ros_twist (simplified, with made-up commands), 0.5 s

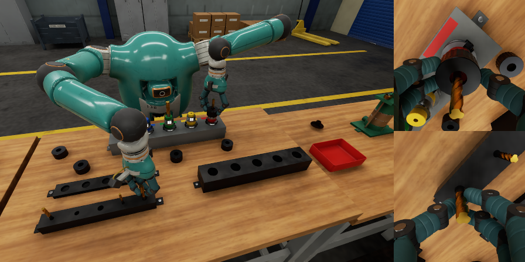R 627 -105 68, 0 0 -100, -70 -71 0, 1, tips 0 -9 145, 12 13 147, -12 5 145. L 352 190 126, 1 0 -100, 80 59 0, 38, tips 0 28 145, 12 -27 146, -12 -27 146. Base. Camera 969 -61 549, -74 22 -63, 26 96 3

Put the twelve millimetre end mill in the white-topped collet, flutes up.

right_twist: {linear: {x: 0.000, y: 0.001, z: 0.026}, angular: {x: 0.00, y: 0.00, z: 0.00}}
right_gripper: {position: 0.000}
right_thumb: {thumb_x: 0.000, thumb_y: 0.004, thumb_z: -0.002}
right_index: {index_x: 0.000, index_y: -0.010, index_z: -0.005}
right_middle: {middle_x: 0.000, middle_y: -0.004, middle_z: -0.002}
left_twist: {linear: {x: 0.000, y: -0.003, z: -0.001}, angular: {x: 0.02, y: 0.00, z: -1.95}}
left_gripper: {position: 0.022}
left_thumb: {thumb_x: 0.000, thumb_y: 0.000, thumb_z: 0.000}
left_index: {index_x: 0.000, index_y: 0.000, index_z: 0.000}
left_middle: {middle_x: 0.000, middle_y: 0.004, middle_z: -0.001}
cmd_vel: {linear: {x: 0.000, y: 0.000}, angular: {z: 0.000}}
